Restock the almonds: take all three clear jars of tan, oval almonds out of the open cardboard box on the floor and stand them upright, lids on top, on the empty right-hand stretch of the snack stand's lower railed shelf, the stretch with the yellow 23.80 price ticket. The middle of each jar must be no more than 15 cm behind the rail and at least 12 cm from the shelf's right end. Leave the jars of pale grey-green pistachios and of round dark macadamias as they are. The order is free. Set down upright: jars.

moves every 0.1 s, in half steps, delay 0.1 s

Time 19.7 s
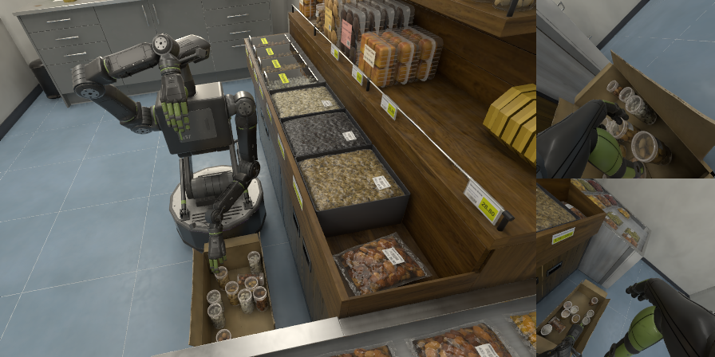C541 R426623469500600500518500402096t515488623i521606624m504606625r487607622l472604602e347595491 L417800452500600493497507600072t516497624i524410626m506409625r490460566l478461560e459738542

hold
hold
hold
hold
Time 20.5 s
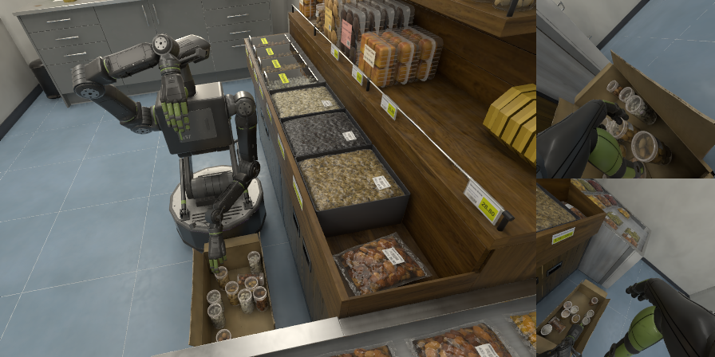C541 R426623469500600500518500402096t515488623i521606624m504606625r487607622l472604602e347595491 L417800452500600493497507600072t516497624i524410626m506409625r490460566l478461560e460738542

hold
hold
hold
hold
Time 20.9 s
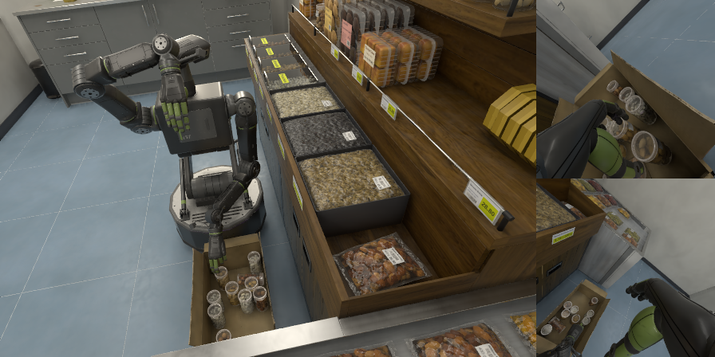C541 R426623469500600500518500402096t515488623i521606624m504606625r487607622l472604602e347595491 L417800452500600493497507600072t516497624i524410626m506409625r490460566l478461560e460738542

hold
hold
hold
hold
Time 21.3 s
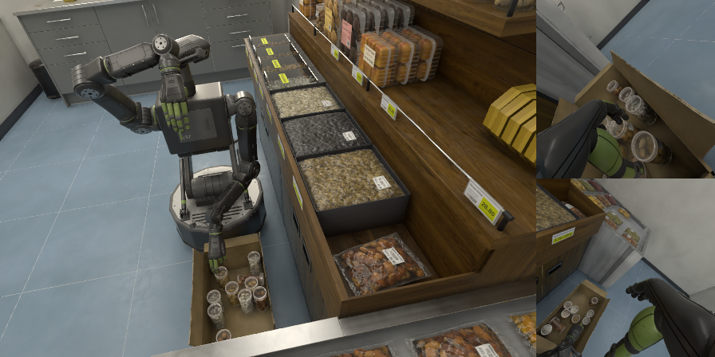C541 R426623469500600500518500402096t515488623i521606624m504606625r487607622l472604602e347595491 L417800452500600493497507600072t516497624i524410626m506409625r490460566l478461560e460738542

hold
hold
hold
hold
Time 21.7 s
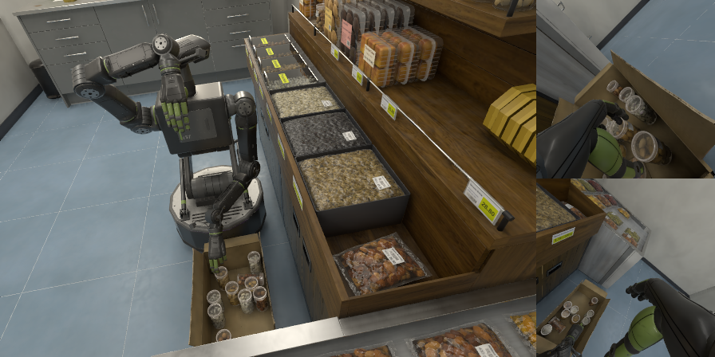C541 R426623469500600500518500402096t515488623i521606624m504606625r487607622l472604602e347595491 L417800452500600493497507600072t516497624i524410626m506409625r490460566l478461560e460738542

hold
hold
hold
hold
hold
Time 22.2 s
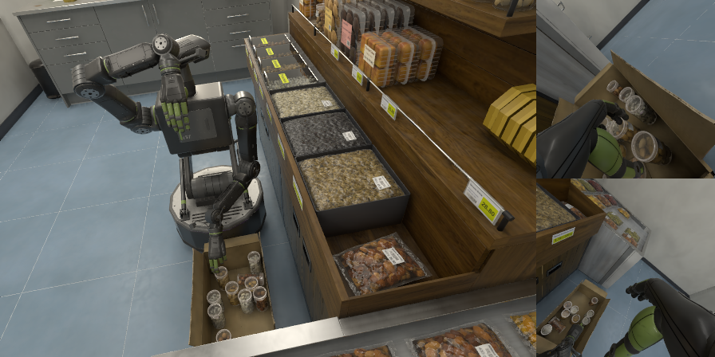C541 R426623469500600500518500402096t515488623i521606624m504606625r487607622l472604602e347595491 L417800452500600493497507600072t516497624i524410626m506409625r490460566l478461560e460738542

hold
L500524496e508496481
L501548492e507494468
L504552491498498499500e504494469
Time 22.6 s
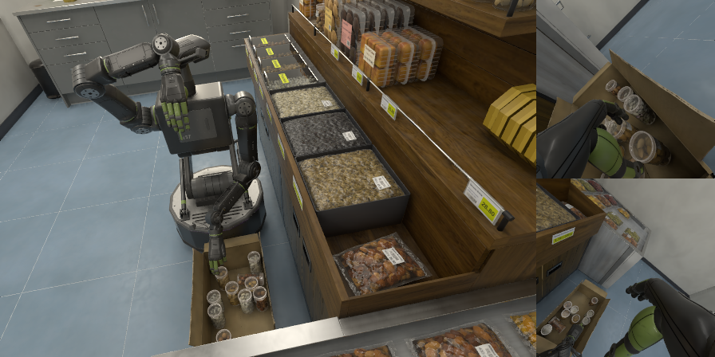C541 R426623469500600500518500402096t515488623i521606624m504606625r487607622l472604602e347595491 L417804452500600493497507600072t516497624i524410626m506409625r490460566l478461560e460737540

L502544494e501494472
L501532498e500492478
L501526498e499494482
L500520500e499496487
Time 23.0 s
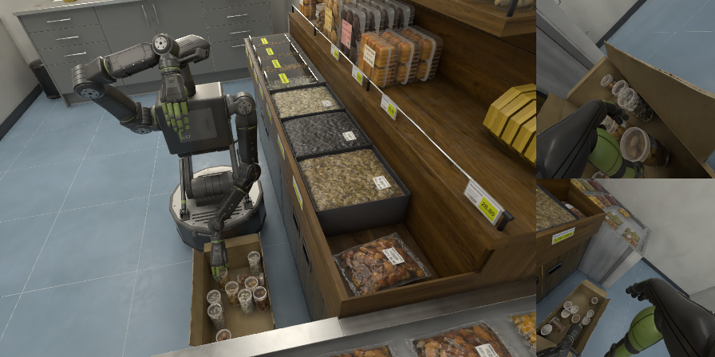C541 R426623469500600500518500402096t515488623i521606624m504606625r487607622l472604602e347595491 L417814450500600492497508600072t516497624i524410626m506409625r490460566l478461560e460736533

L502516501e500496489
L500512500e500496489
L500508500e502496490
hold
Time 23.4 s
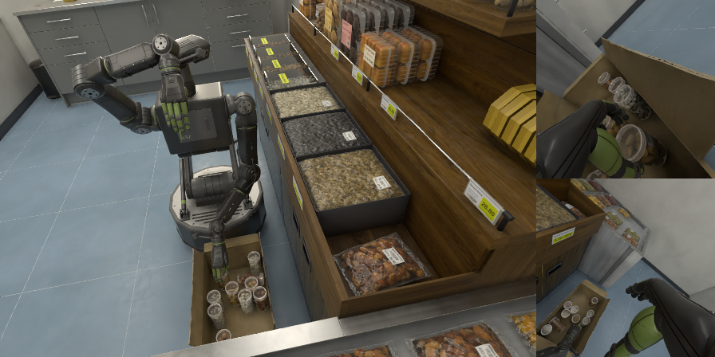C541 R426623469500600500518500402096t515488623i521606624m504606625r487607622l472604602e347595491 L417817451500600493497507600072t516497624i524410626m506409625r490460566l478461560e460735531

L502500501
L500500500
L500500500
hold
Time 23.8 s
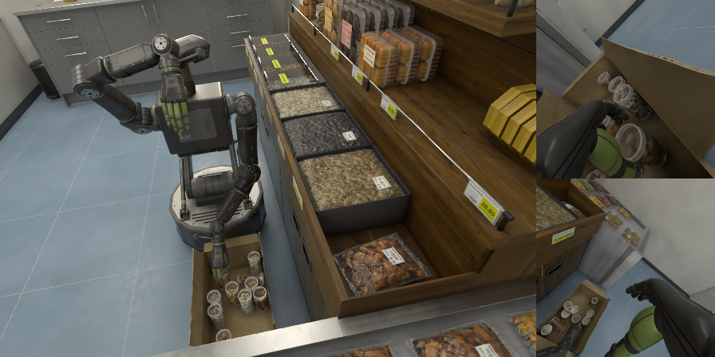C541 R426623469500600500518500402096t515488623i521606624m504606625r487607622l472604602e347595491 L417817451500600493497507600072t516497624i524410626m506409625r490460566l478461560e460735531

Lt499493500i500505500m500506500
Lt499487500i500511500m500512500
Lt500487500i500511500m500512500
Lt501500500i500502500m500503500
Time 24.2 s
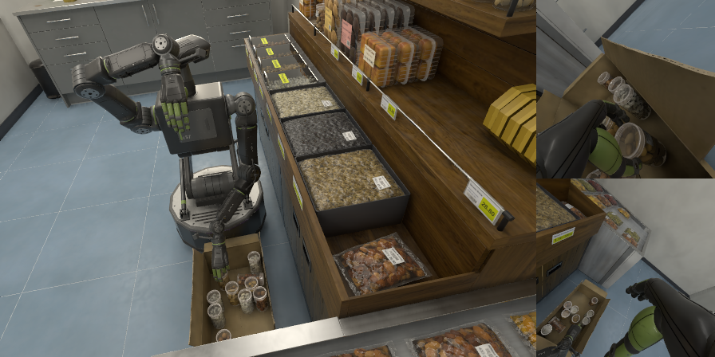C541 R426623469500600500518500402096t515488623i521606624m504606625r487607622l472604602e347595491 L417817451500600493497507600058t515490624i524417626m506417626r490460566l478461560e460735531

Lt501491500i499500500m500502499r500500499l501500499
Lt501480498i499505499m500506498r500500497l501500497
Lt501473496i499510499m500510498
Lt501477496i499511499m500512498r500500497l501500497
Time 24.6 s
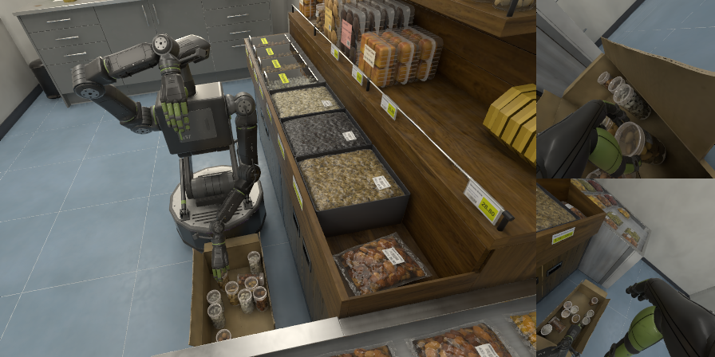C541 R426623469500600500518500402096t515488623i521606624m504606625r487607622l472604602e347595491 L417817451500600493497507600056t515487624i523417625m506417625r490460564l479461558e460735531

Lt501474495i499515498m500516497r500500497l501500497
hold
Lr500500497l500500498
Li499514499r500499497l500500498
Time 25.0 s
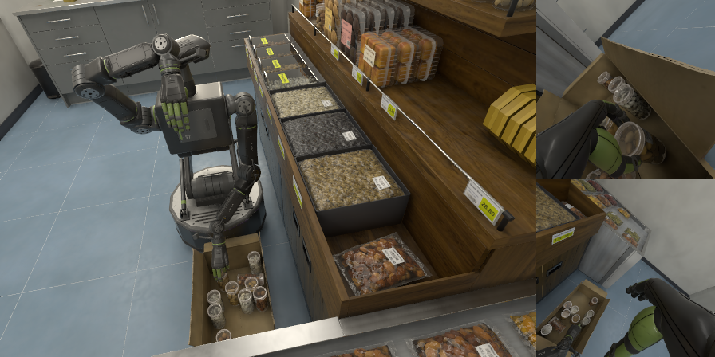C541 R426623469500600500518500402096t515488623i521606624m504606625r487607622l472604602e347595491 L417817451500600493497507600054t515487624i524418625m506418625r490460561l479461555e460735531

hold
Lm500514497r500499498l500499498
hold
L498496499
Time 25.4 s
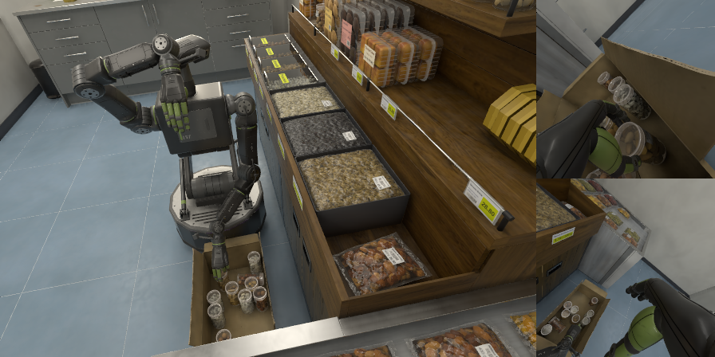C541 R426623469500600500518500402096t515488623i521606624m504606625r487607622l472604602e347595491 L417817451500600493497507600054t515488625i524418625m506418625r490459558l479460553e460735531

Lr499499499l500499499
L500498500
hold
Lt501473495r500498499l500499499
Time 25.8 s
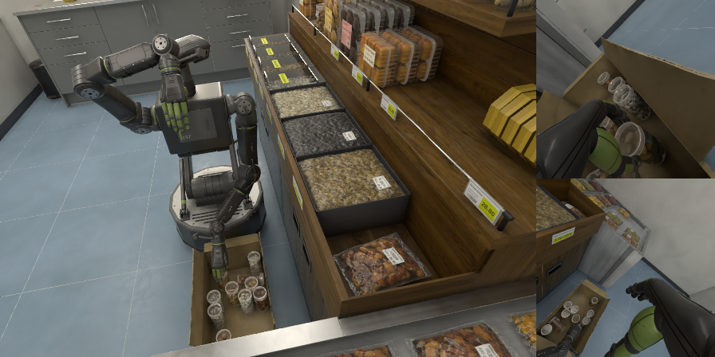C541 R426623469500600500518500402096t515488623i521606624m504606625r487607622l472604602e347595491 L417817451500600493497507600054t515488625i524418625m506418625r490459557l478459552e460735531

hold
hold
hold
hold
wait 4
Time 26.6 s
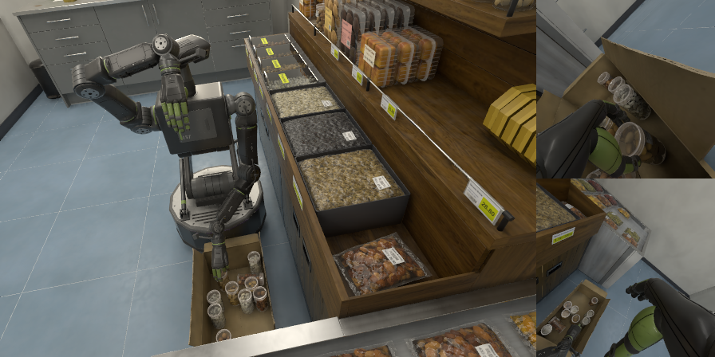C541 R426623469500600500518500402096t515488623i521606624m504606625r487607622l472604602e347595491 L417817451500600493497507600054t515488625i524418625m506418625r490457556l478458551e460735531

hold
hold
hold
hold
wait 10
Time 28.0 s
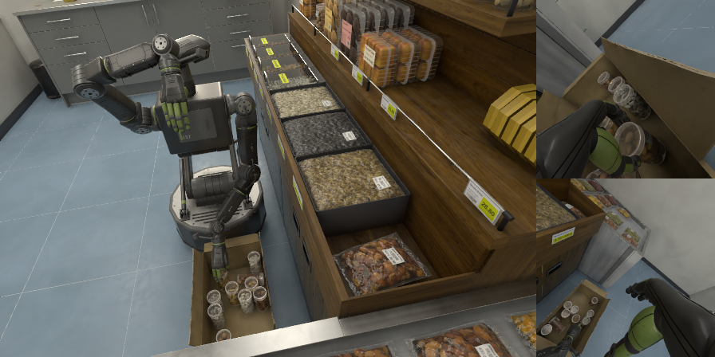C541 R426623469500600500518500402096t515488623i521606624m504606625r487607622l472604602e347595491 L417817451500600493497507600054t515488625i524418625m506418625r490457556l478458551e460735531

hold
R500496500 L500496500
R500492500e500492500 L500490500e501492498
R500484500e500484500 L500484500e501484498
R500478500e500478500 L501476498e498476499
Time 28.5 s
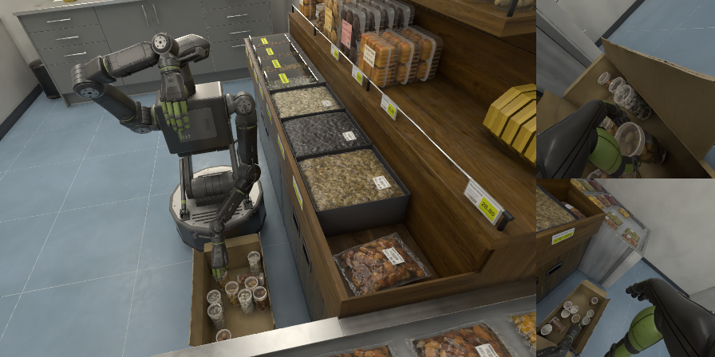C541 R426621469500600500518500402096t515488623i521606624m504606625r487607622l472604602e347593491 L417815451500600493497507600054t515488625i524418625m506418625r490457556l478458551e460733530

R500474500e500472500 L500472500e500472500
R502466501e500466500 L500464500e500466500
R502460501e500462500 L500458500e500462500
R500454500e500458500 L500454500e504460502
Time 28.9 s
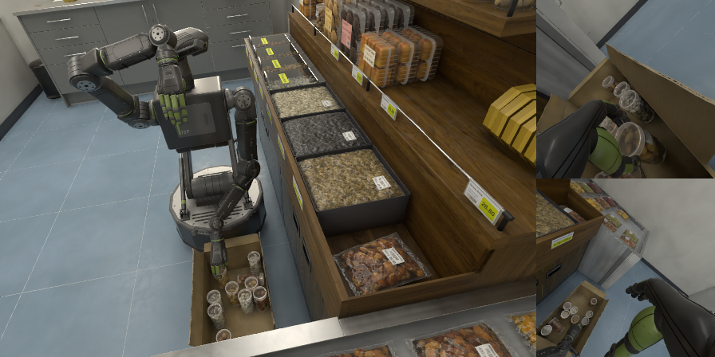C541 R426615469500600500518500402096t515488623i521606624m504606625r487607622l472604602e347588491 L417809450500600493497507600054t515488625i524418625m506418625r490457556l478458551e460728531

R500450500e501458503 L500450500e505462504
R502452501e502458501 L500452500e505462504
R502456501e502460501 L500454500e504460502
R500460500e500460500 L500458500e502460501
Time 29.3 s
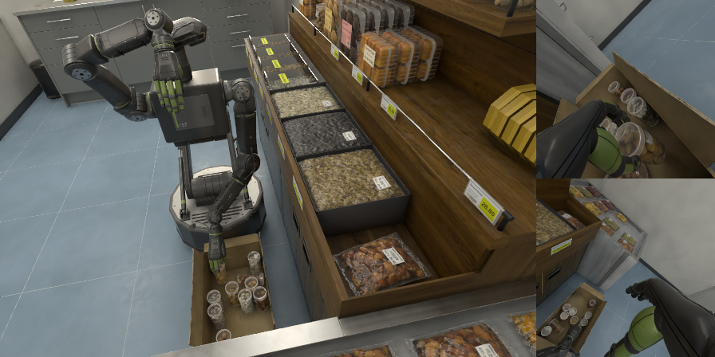C541 R426605469500600500518500402096t515488623i521606624m504606625r487607622l472604602e347579492 L417799451500600493497507600054t515488625i524418625m506418625r490457556l478458551e461719531

R500460500e498460499 L500460500e500460500
R500458500e498460499 L500458500e500458500
R500458500e500460500 L500458500e500458500
R500458500e500460500 L501456498e502460501
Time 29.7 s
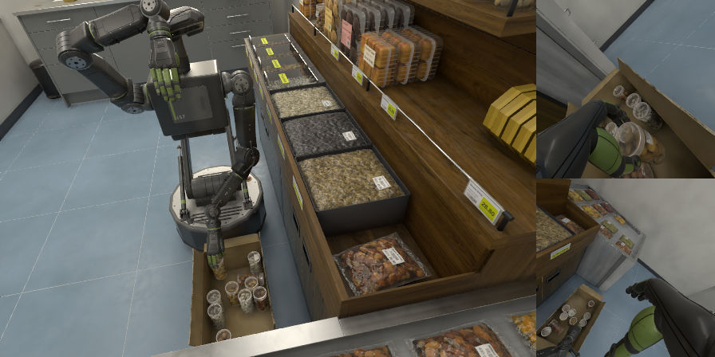C541 R426596469500600500518500402096t515488623i521606624m504606625r487607622l472604602e347570492 L417790451500600493497507600054t515488625i524418625m506418625r490457556l478458551e461710531

R500460500e500460500 L500458500e500460500
R502462501e498460499 L502462501e500460500
R500458500e500460500 L502458501t503473494e500460500
R500458500e500460500 L500456500e500460500
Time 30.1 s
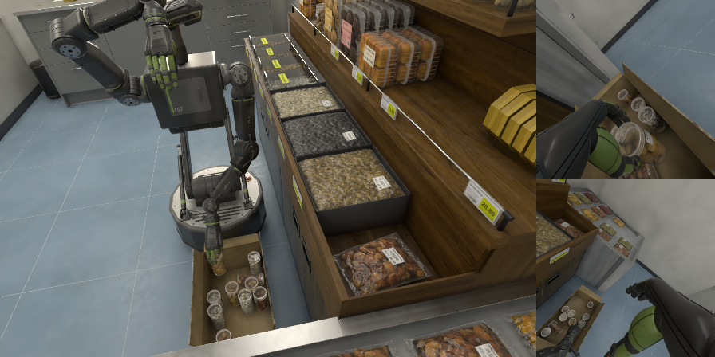C541 R426587469500600500518500402096t515488623i521606624m504606625r487607622l472604602e347561492 L417781451500600493497507600054t515488625i524418625m506418625r490457556l478458551e461701531

R502460501e500460500 L500460500e498460499
R502458501e500460500 L500458500e500460500
R499458502e500460500 L500456500e500460500
R499458502e498460499 L500458500e500460500
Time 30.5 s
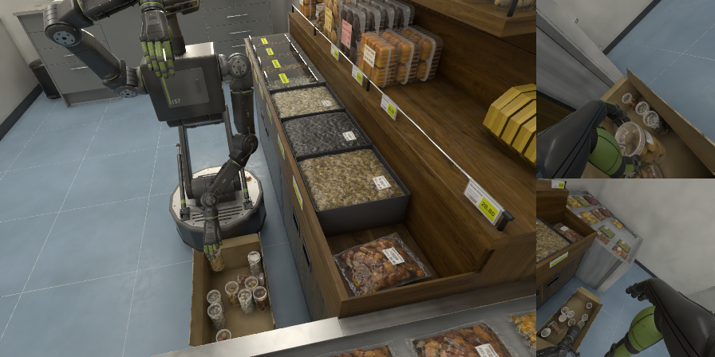C541 R426578469500600500518500402096t515488623i521606624m504606625r487607622l472604602e348552492 L417772450500600493497507600054t516488624i524418625m506418625r490457556l478458551e461693531

R500460500e498460499 L500460500e500460500
R500460500e500460500 L500460500e500460500
R502460501e500460500 L500460500e500460500
R501460503e500460500 L500458500e500460500
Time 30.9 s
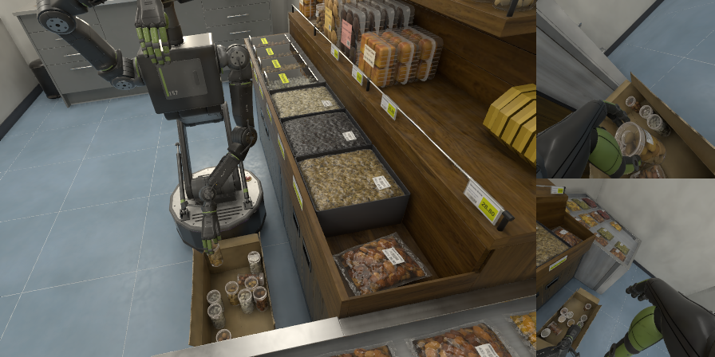C541 R426568469500600500518500402096t515488623i521606624m504606625r487607622l472604602e347541492 L417762450500600493497507600054t516488624i524418625m506418625r490457556l478458551e461681531

R499458502e500460500 L498456499t501473495e502460501
R500458500e500462500 L500458500e502460501
R500460500e500460500 L500458500e500460500
R501460503e500460500 L500458500e500460500
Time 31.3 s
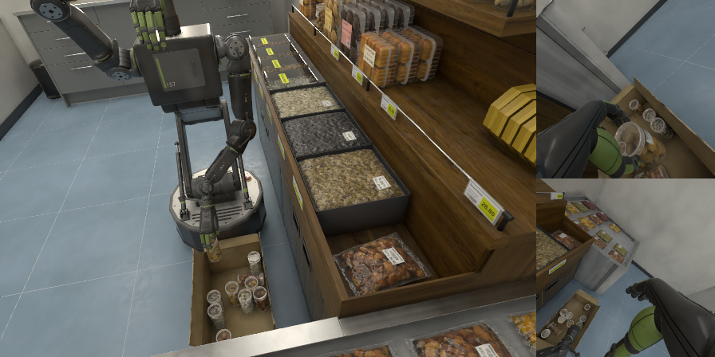C541 R426560469500600500518500402096t515488623i521606624m504606625r487607622l472604602e347535492 L417754450500600493497507600054t515488624i524418625m506418625r490457556l478458551e461675531

R501460503e500460500 L500460500e500460500
R501458503e500460500 L500458500e502460501
R500460500e498460499 L499460502e500460500
R500458500e500460500 L499458502e501460503
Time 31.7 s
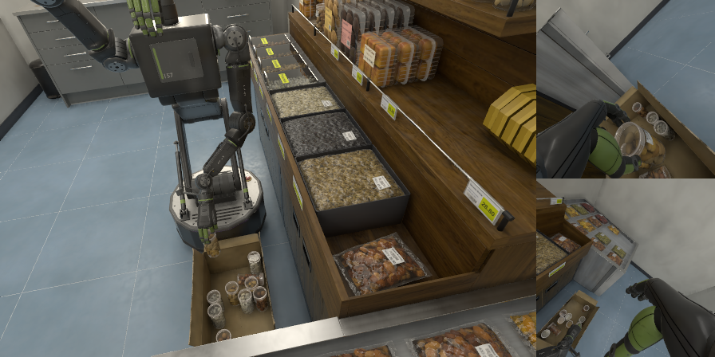C541 R426552469500600500518500402096t515488623i521606624m504606625r487607622l472604602e347526492 L417745450500600493497507600054t515488624i524418625m506418625r490457556l478458551e461666531

R499458502e500460500 L500456500e501460503
R501458503e500460500 L500458500e500460500
R501460503e500460500 L502458501e500460500
R501458503e500460500 L500456500e500460500
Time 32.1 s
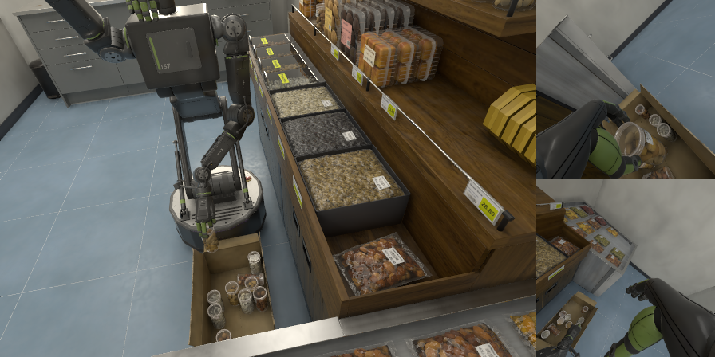C541 R426542469500600500518500402096t515488623i521606624m504606625r487607622l472604602e347515492 L417735450500600493497507600054t515488624i524418625m506418625r490457556l478458551e461655531

R499460502e498460499 L500458500e500460500
R499460502e499462497 L499460502e500460500
R499458502e501460498 L499458502e500460500
R501458503e500460500 L500458500e500460500
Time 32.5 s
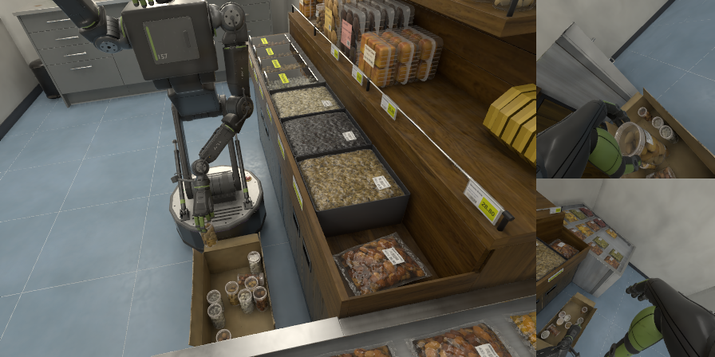C541 R426534469500600500518500402096t515488623i521606624m504606625r487607622l472604602e347508492 L417728450500600493497507600054t515488624i524418625m506418625r490457556l478458551e461648531

R501462503e500460500 L502462501e498460499
R501468503e496462498 L500466500e495458496
R501474503e497468497 L499472502e495464496
R499480502e498478499 L499480502e496476498
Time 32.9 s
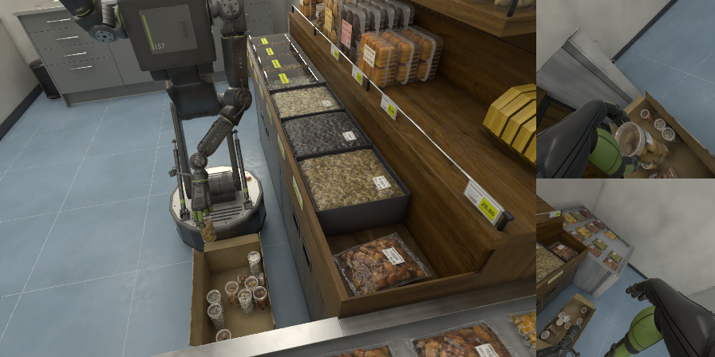C541 R426527469500600500518500402096t515488623i521606624m504606625r487607622l472604602e347500492 L417720450500600493497507600054t515488624i524418625m506418625r490457556l478458551e461639531

R498486504e498488499 L499488502e500490500
L499492502
R500496504
hold
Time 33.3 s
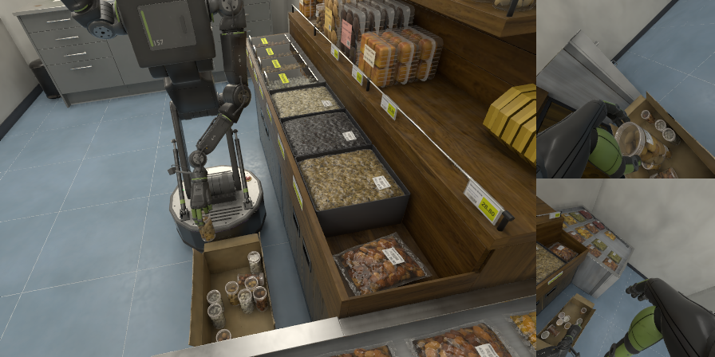C541 R426525469500600500518500402096t515488623i521606624m504606625r487607622l472604602e347496491 L417719450500600493497507600054t515488624i524418625m506418625r490457556l478458551e460636530

hold
Lt500473495
hold
hold
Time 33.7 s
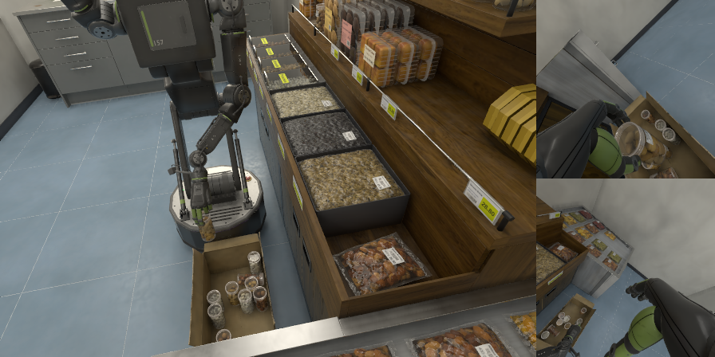C541 R426525469500600500518500402096t515488623i521606624m504606625r487607622l472604602e347497491 L417719450500600493497507600054t515488624i524418625m506418625r490457556l478458551e460636530

hold
L503476497
L506454490
L515440474
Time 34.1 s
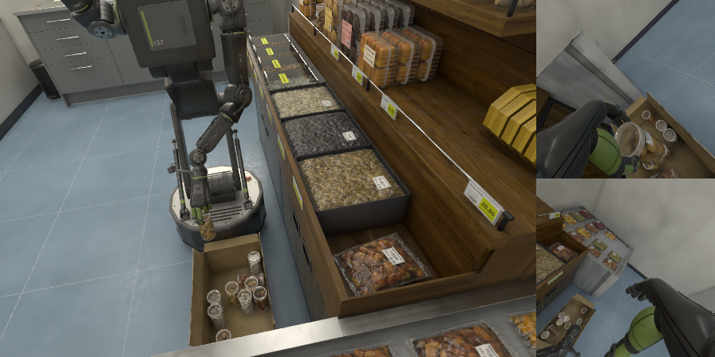C541 R426525469500600500518500402096t515488623i521606624m504606625r487607622l472604602e347497491 L417715450500600493497507600054t514488624i524419626m506418625r490457556l478458551e461636531

L524434458
L533430440
L541430430
L551426434t503473495e543476457
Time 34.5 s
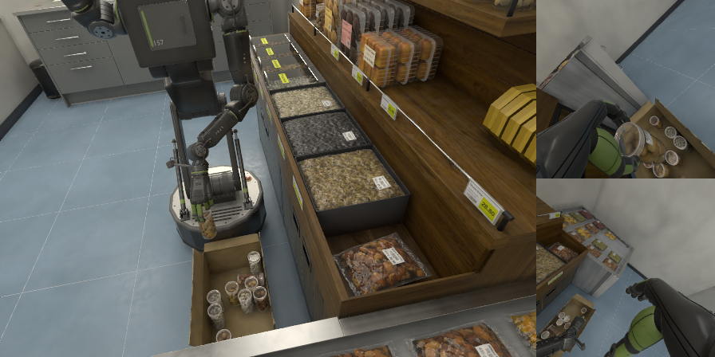C541 R426525469500600500518500402096t515488623i521606624m504606625r487607622l472604602e347497491 L425700437500600492497508600054t514488624i524419626m506418625r490457556l478458551e469634525

L556424447e551476465
L561418456499500502500e554476474
L564418464e553476481
L566416471e554476483
